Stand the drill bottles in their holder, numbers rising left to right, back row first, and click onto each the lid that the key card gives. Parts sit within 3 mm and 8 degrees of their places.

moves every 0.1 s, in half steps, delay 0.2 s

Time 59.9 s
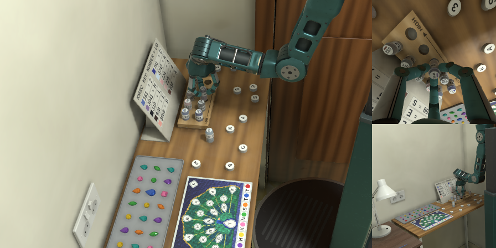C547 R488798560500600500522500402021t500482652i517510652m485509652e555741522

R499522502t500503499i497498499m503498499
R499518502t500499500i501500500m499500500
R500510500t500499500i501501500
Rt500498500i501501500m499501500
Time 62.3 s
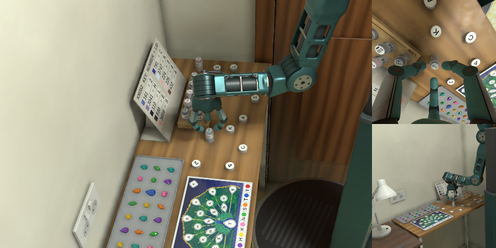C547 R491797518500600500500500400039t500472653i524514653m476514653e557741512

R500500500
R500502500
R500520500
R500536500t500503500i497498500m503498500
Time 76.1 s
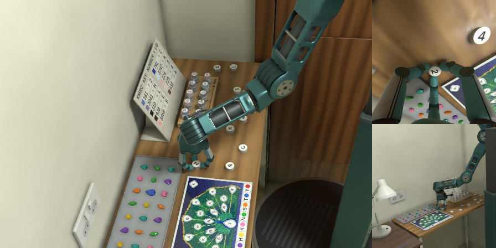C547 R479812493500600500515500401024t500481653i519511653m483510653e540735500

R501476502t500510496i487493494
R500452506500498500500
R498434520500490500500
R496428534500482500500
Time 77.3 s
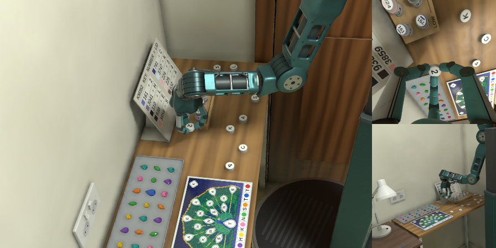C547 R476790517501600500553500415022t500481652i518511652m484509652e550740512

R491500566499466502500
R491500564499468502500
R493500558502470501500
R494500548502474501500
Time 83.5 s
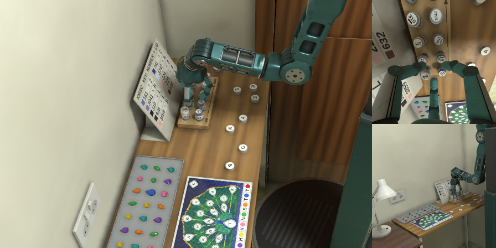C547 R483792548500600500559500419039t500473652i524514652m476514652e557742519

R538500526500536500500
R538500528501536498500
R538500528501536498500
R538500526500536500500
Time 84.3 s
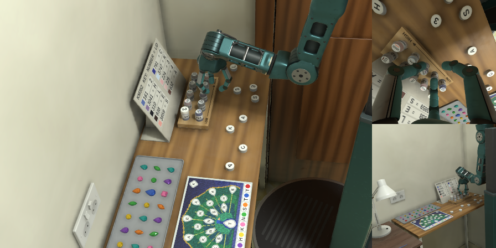C547 R499792560500600500507500400039t500473652i524514652m476514652e562742519

R534502525500536500500
R534502525501536498500
R534506525501536498500
R534510525500536500500
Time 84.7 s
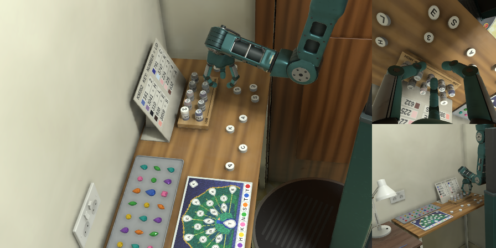C547 R507793565500600500479500402039t500473652i524514652m476514652e563742520

R534514525500536500500
R535526523501536498500
R531538522501534498500
R522546517500526500500
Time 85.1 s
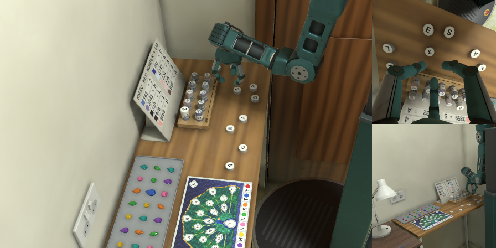C547 R515796571500600500453500412039t500473652i524514652m476514652e563742521

R514546510500514500500
R507530504502506501500
R502510499
R501502498500500500500
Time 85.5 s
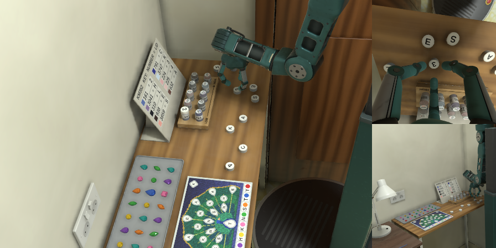C547 R518805573500600500442500419039t500473652i524514652m476514652e563742522

hold
hold
R498514499
R500528500t500502500i498499500m502499500
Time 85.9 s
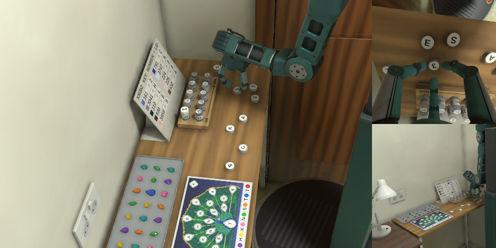C547 R518805573500600500442500419039t500473652i524514652m476514652e563742522

R500534500t500504500i496497500m504498500
R499530502t500504500
R500516500t500504500i496497500m504498500
R500502500t500504500i495497500m504498500
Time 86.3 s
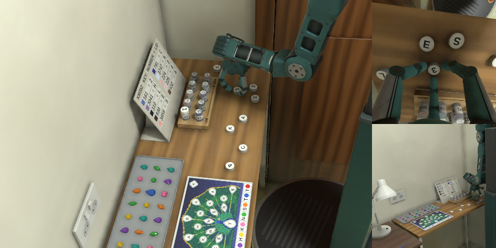C547 R518812573500600500442500419032t500476652i521512653m479512652e562742523

Rt500504500m504498500
Rt500504500i496497500m504498500
Rt500501499i498499499m501499499
Rt500504498i493496497m506496497
R500500500t500508496i488493494m511494494
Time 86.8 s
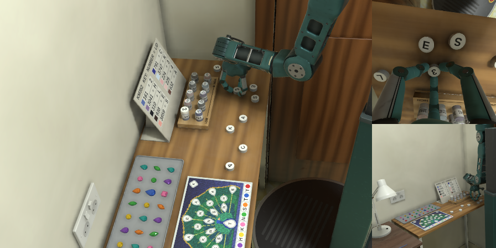C547 R518812573500600500442500419025t500480653i518511653m482510653e562742523

R500494500t500511496i486492493m514492493
R498476499
R496456499t500510496
R486438492m512493494
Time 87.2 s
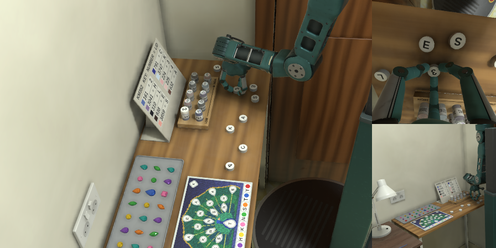C547 R518810573500600500442500419023t500480652i517510652m483510652e563742523

R471430485500498500500
R451436477
R433448467501496498500
R420464461
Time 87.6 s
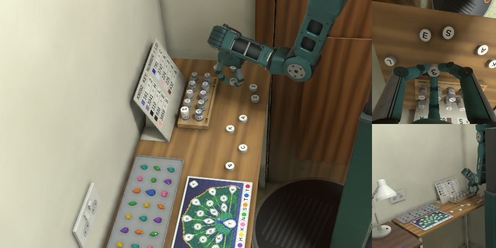C547 R512796570499600500443500418023t500480652i517510652m483510652e560742523

R412478459498498499500
R413488457
R415496458
R418498459499502502500
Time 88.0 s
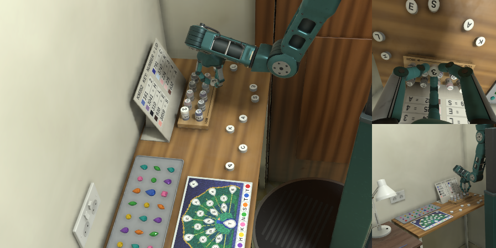C547 R494790561500600501444501417023t500480652i517510652m483510652e546738525

R425498463499504502500
R440500471
R454500478500502500500
R476500489
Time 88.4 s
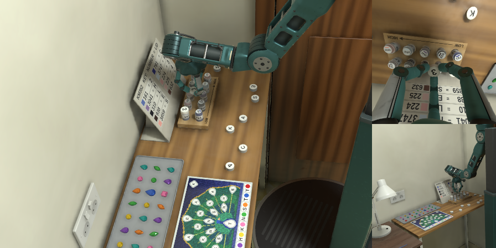C547 R478790553500600501443501418023t500480652i517510652m483510652e532732524

hold
hold
R502500501
hold
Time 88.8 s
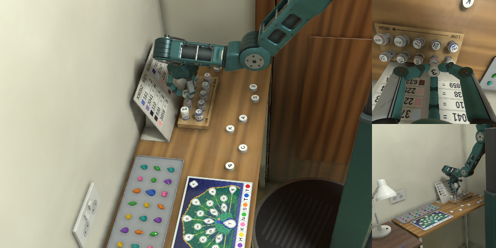C547 R475790551500600501442501418023t500480652i517510652m483510652e529730524

R500510500
R500528500
R500534500
R500530500
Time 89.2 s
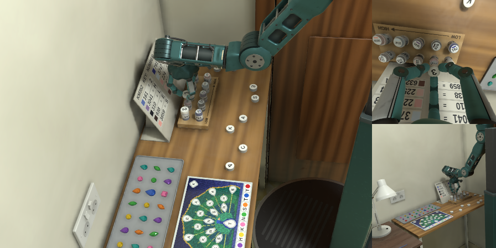C547 R475793551500600501442501419023t500480652i517510652m483510652e529730524

R500522500
R500518500
R500514500
R500506500
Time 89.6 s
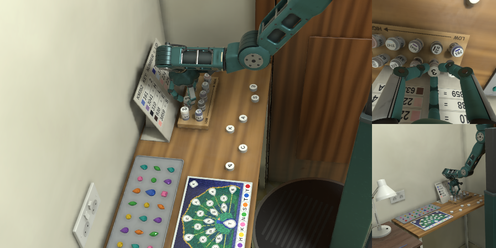C547 R475798551500600501442501418023t500480652i517510652m483510652e528729524

hold
hold
R500510500t500513494i484490491m515490492
R500518500t500522487i473483481m526484482
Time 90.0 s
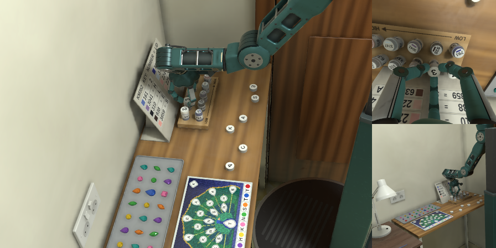C547 R475799551500600501442501419022t500481652i517510652m483510652e528729524

R500526500t500529482i465479472m534480474
R500532500t500529482m534480474
R500532500498500499500t500528483m534480473
R500526500
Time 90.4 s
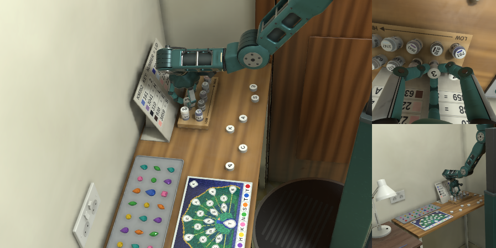C547 R475801551500600501442501419020t500482651i515509650m484509651e527728524

R500512500
R500496500
R500488500
R500482500
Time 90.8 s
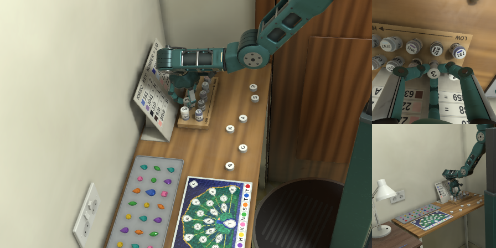C547 R475800551500600500442500419020t500482651i515509651m484509651e528729524

hold
hold
R502498501
hold
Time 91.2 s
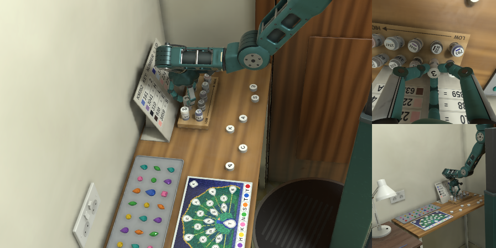C547 R475798551500600500442500419020t500482651i516509651m484509651e528729524

hold
R500510500t500522488i473484481m527484481
R501518498t500508497i490494495m510494495
R500514500t500499500i500500501m500500501
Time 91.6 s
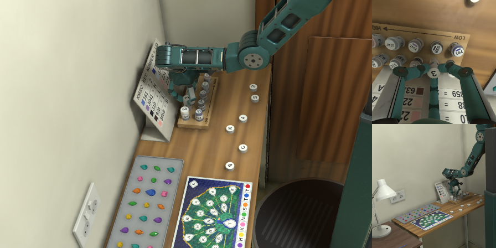C547 R475799552500600500442500419021t500481651i516509651m484509651e528729524

Rt500499500i501500500m499500500
Rt500498500i501500500m499501500
Rt500498499i501501499m499501499
R500500500t500496500i504502500m496502500
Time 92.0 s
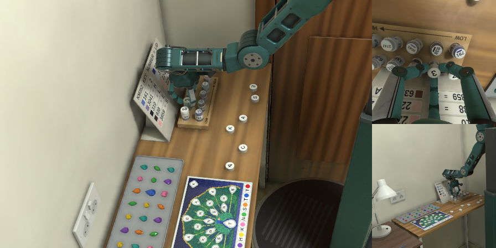C547 R475800551500600500442500419026t500479652i518510652m482511652e528729524

R500492500t500494500i506503500m495503500
R501472496t500496501i505503501m495503501
R506458487500496500500t500497501
R521468458500488500500
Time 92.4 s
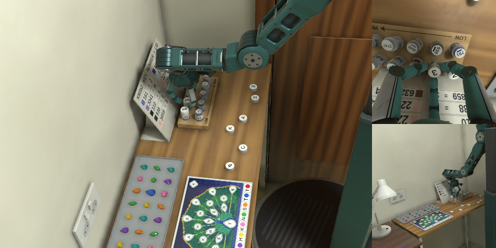C547 R475798551500600500442500419036t500474652i523513652m477513652e528729524

R536488429500478500500
R545498411500470500500
R547500406500468500500
R547500406498466499500
